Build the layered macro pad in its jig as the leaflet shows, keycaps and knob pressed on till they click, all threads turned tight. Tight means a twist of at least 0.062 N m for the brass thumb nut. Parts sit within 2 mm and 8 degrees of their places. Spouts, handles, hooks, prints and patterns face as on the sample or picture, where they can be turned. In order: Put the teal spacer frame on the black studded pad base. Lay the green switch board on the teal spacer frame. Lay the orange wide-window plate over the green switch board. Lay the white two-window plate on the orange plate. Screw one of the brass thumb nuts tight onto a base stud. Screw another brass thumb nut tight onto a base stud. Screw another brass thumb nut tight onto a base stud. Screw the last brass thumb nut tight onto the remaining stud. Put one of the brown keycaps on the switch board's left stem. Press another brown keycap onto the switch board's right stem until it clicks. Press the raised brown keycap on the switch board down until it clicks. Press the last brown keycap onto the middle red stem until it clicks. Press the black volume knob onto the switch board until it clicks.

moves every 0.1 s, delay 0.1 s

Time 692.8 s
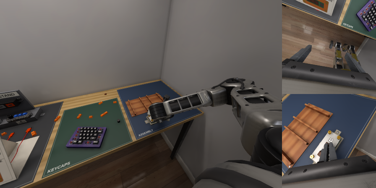C535 R529610350524576560593500463004e585546320 L400557247500600500588500548110e389500176 E471536

hold
hold
hold
R500503501
R500506501
R500508501
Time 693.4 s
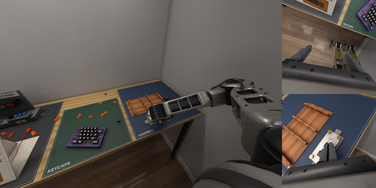C535 R529611351524576561593500463004e584547320 L400557247500600500588500548110e389500176 E471536

R500510501
hold
R501510500
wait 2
R500506500
R500502500
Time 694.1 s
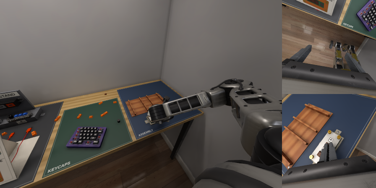C535 R529611351524575562593501463004e584547321 L400557247500600500588500548110e389500176 E471536

R500497500
R500492501498500501500
R499490500496500502500
R496491498492500503500
R489496493481500507500
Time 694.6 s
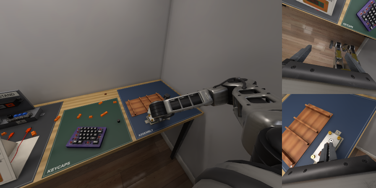C535 R529608350523579557593500463004e586544319 L400556247500600500588500548110e389500176 E471536

R483503489471500511500
R481505488468500513500
R482505489471500512500
R488506493483500507500
R496508497
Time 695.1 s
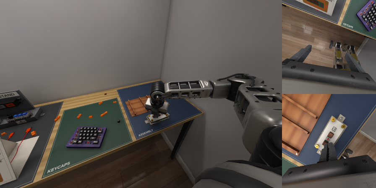C535 R520609345506599513593500463004e586543320 L400557247500600500588500548110e389500176 E471536

R500506499503500499500
R501502501508500497500
R501501502510500496500
R501501502510500496500
R501501503510500496500
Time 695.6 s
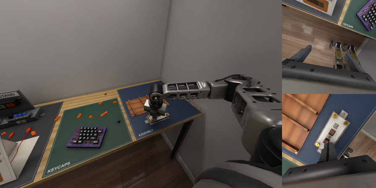C535 R520610345509597523593500463004e585544320 L400557247500600500588500548110e389500176 E471536

R502501503510500496500
R502501503510501496500e493499504
R501500503511501495500
R501500503511500495500
R501500503510500496500
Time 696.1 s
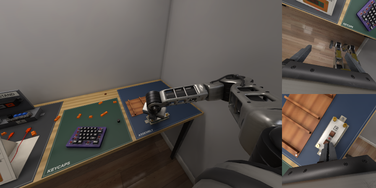C535 R520610346517590541593500463004e581544322 L400556247500600500588500548110e389500176 E471536

R501500502510500496500
R502500503510500496500
R502500503510500496500
R502499503510501496500
R502500503506501497500
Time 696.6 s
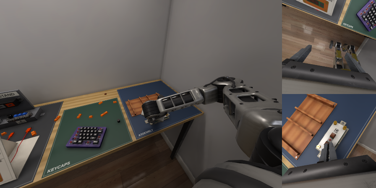C535 R521610346522579557593500463004e577547324 L400556247500600500588500548110e389500176 E471536

R501502502
R501503502
R501504502
R501505502
R501506501
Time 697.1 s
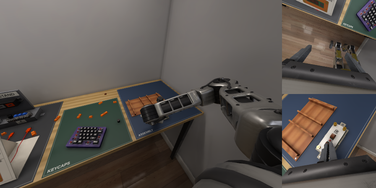C535 R521610347524577560593500463004e576548324 L400556247500600500588500548110e389500176 E471536

R501507501
R501509501500500500500
R501510501
hold
hold
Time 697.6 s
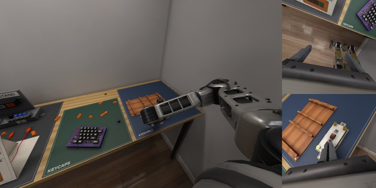C535 R521611347524575561593501463004e576549324 L400556247500600500588500548110e389500176 E471536

R501503501
R501496501
R500485501499500500500
R499476503501500500500
R493476514500499500500
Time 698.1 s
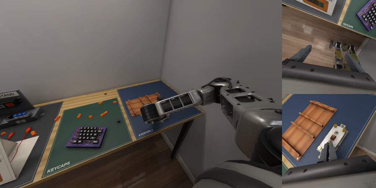C535 R520605347524576561593501463004e577546324 L400556247500600500588500548110e389500176 E471536

R487479527499497500525
R483483536498496501500
R483486538497497501500e489488506
R487490530498498501500
R491494518499498501500
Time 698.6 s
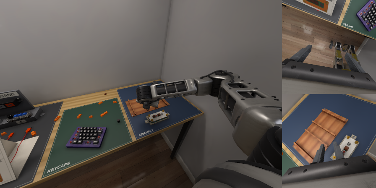C535 R513596364520578559595500467029e573541327 L400556247500600500588500548110e389500176 E471536

R496498508
hold
R500500500
hold
B501500501
B509500509
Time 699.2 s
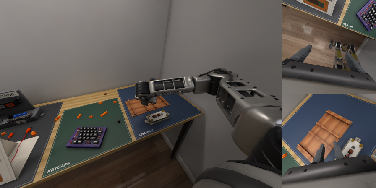C535 R512596366519578559595501468029e572541327 L400556247500600500588500548110e389500176 E471536

B522500522
R498501501 B537501537
L498501501 B549502549
R498501501 B556503557
B557503558
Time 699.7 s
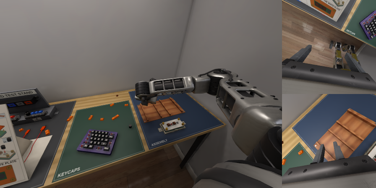C535 R511596366519578559595501468029e572541327 L400556247500600500588500548110e389500175 E471536

B553503554
B545502546
B532502534
B517501519
hold
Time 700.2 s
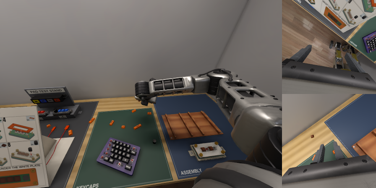C535 R512596366519578559595500468029e572541326 L400556247500600500588500548110e389500175 E471536

R503499499 L502499499
hold
R500500500
hold
hold
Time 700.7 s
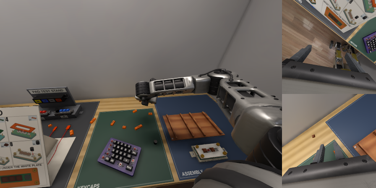C535 R512596366519578559595501468029e572541327 L400556247500600500588500548110e389500176 E471536

hold
R497503507
R492506517499498500500
R485511532497497500500
R480515544497496501500
R477517550497495501500
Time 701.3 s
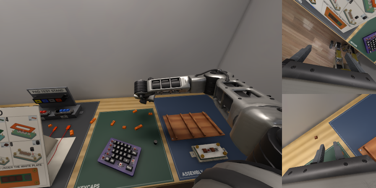C535 R507599376517580558596500471029e565543329 L400556247500600500588500548110e389500176 E471536

R478517548497495501500
R483512537498497501500
R489507523499498501500
R495503511
R499501503500499500500
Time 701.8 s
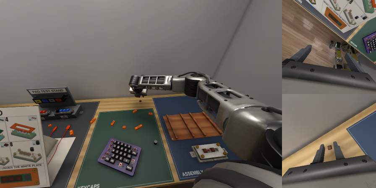C535 R498606395513583555597500477029e553546330 L400556247500600500588500548110e389500175 E471536

hold
hold
R500500500
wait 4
R500501499
hold
hold
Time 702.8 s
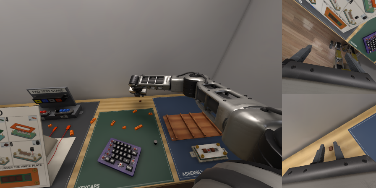C535 R498606395513583555597500477029e553546330 L400556247500600500588500548110e389500176 E471536

R501500500
hold
R500501500500500500497
R500506500500500500496
R500512500
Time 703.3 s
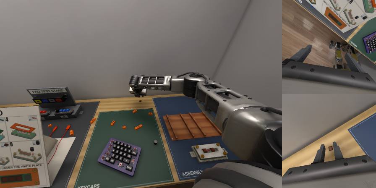C535 R498607395513583555597500477025e553546330 L400556247500600500588500548110e389500176 E471536

R500516499500500500497
R499516499
R500513500
R500510500
R500507500
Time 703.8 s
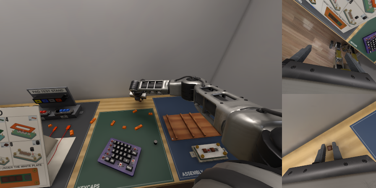C535 R498615395513583555597500477022e551550329 L400556247500600500588500548110e389500175 E471536

R500506500
R500504500
hold
hold
R500500500500500500497
hold
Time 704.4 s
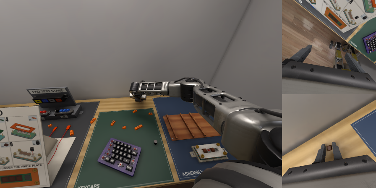C535 R498616395513583555597500477022e551551329 L400556247500600500588500548110e389500176 E471536

R500500500500500500496
hold
R500500500500500500497
hold
R500500500500500500497
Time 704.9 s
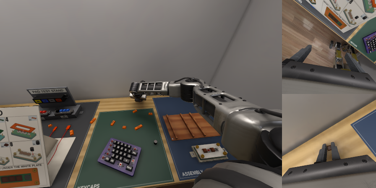C535 R498616395513583555597500477015e551551329 L400556247500600500588500548110e389500176 E471536

hold
hold
R500500500500500500508
hold
hold
R500500500500500500508
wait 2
R500500500500500500510
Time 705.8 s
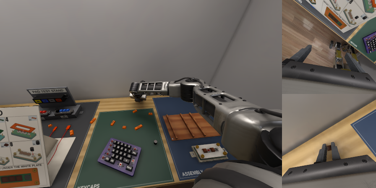C535 R498616395513583555597500477016e551551329 L400556247500600500588500548110e389500176 E471536

R500500500500500500507
hold
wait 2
R500499500
Re499496501
hold
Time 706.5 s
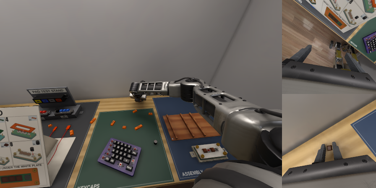C535 R498616395513583555597500477023e551550329 L400556247500600500588500548110e389500175 E471536

hold
R500500500
hold
R500499500500502500500
R499499500500505500500
R499500499500505500497
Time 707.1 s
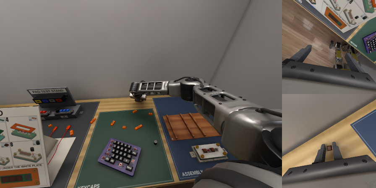C535 R498616395514582555597500475023e549550330 L400557247500600500588500548110e389500176 E471536

hold
hold
R500500500500500500497
hold
R500500500500500500497
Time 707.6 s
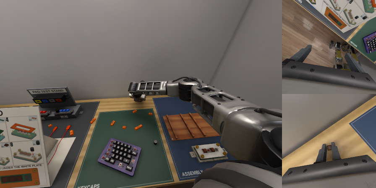C535 R498616395516583554596500472017e549550330 L400557247500600500588500548110e389500176 E471536

hold
R500500500500500500497
hold
R501502500500500500497
hold
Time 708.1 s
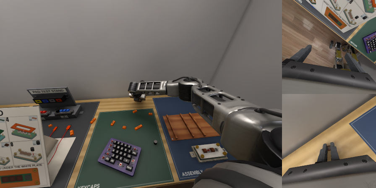C535 R498615395516582555596500472008e549550330 L400557247500600500588500548110e389500176 E471536

R501503500499500500497
hold
hold
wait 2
R501500500
R501498500500500500523
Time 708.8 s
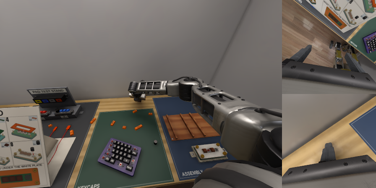C535 R498615395516583554596500472000e549550330 L400557247500600500588500548110e389500176 E471536

hold
hold
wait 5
R499501500
R499503500500499500500
R499504500
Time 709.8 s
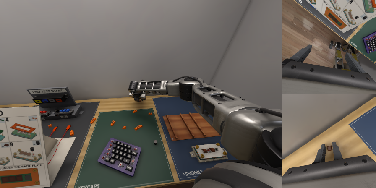C535 R498615395515583554596500472023e549550330 L400557247500600500588500548110e389500176 E471536

R500504500500499500500
hold
hold
hold
R500500500500499500497
hold
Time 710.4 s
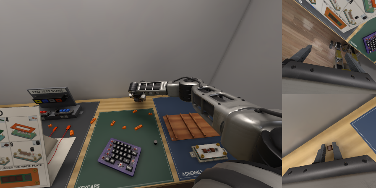C535 R498616395515583554596500473022e549550329 L400557247500600500588500548110e389500176 E471536

R500500500500500500497
hold
R500500500500500500497
hold
R500500500500500500497
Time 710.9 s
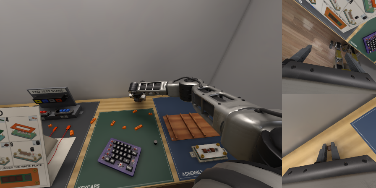C535 R498616395514583555597500474014e549550329 L400557247500600500588500548110e389500176 E471536

hold
R500503500499500500497
hold
hold
R500499500500500499496
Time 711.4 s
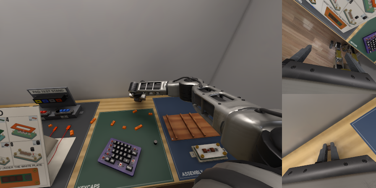C535 R498616395514583555597500474012e549550330 L400557247500600500588500548110e389500176 E471536

R500496500500500499508
R500492500500500500500
R501491500
hold
R500499500
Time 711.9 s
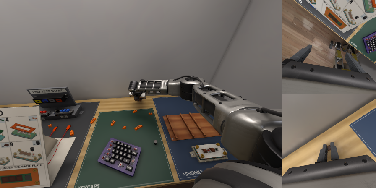C535 R498613395515583555597500474012e550549330 L400557247500600500588500548110e389500176 E471536

hold
hold
R500492500
R499484499500501500500
R497476495500504500500
R493473487500509500500
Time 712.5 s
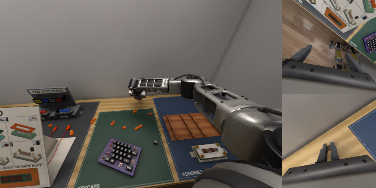C535 R498608394516583554596500473012e551546330 L400557247500600500588500548110e389500176 E471536

R485474473500518500500
R479478462500525500500
R481484465500522499500
R487490476500515499500
R494496489500508500500
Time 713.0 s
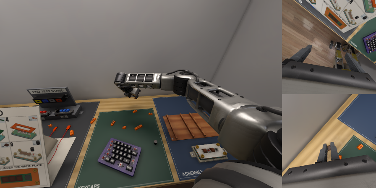C535 R490597379533582547582500443012e539543330 L400557247500600500588500548110e389500176 E471536

R498499497
R500500500
hold
B499500499
B493500492
B484500480
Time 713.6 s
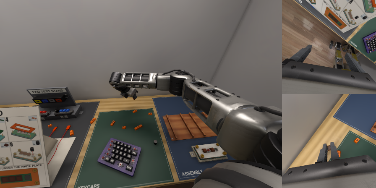C535 R489596377535582545579500439012e538543330 L400557247500600500588500548110e389500175 E471536

R502499499 B472501466
B461502452
L501499500 B452503441
R501499499 B447503434
R501500500500501500500 B443503429
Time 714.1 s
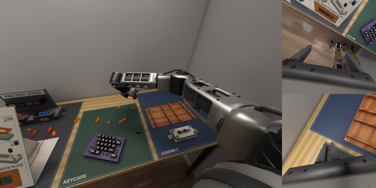C535 R489596378534582545579500439012e538543330 L400556247500600500588500548110e389499176 E471536

R501500500 L500500500 B441504427
B442504428
B446504433
B452503440
B460502449
